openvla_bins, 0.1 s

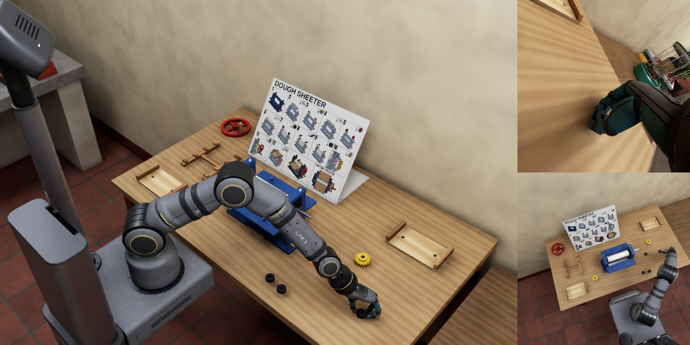R 280 373 1420, 3 77 64, 97 13 -21, 23, tips 13 19 105, 18 51 106, 3 57 105. Base. Camera 2015, -3 -77 -64

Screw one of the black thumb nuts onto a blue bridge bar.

128 128 128 128 128 128 23 128 131 127 128 129 128 129 126 128 128 128 128
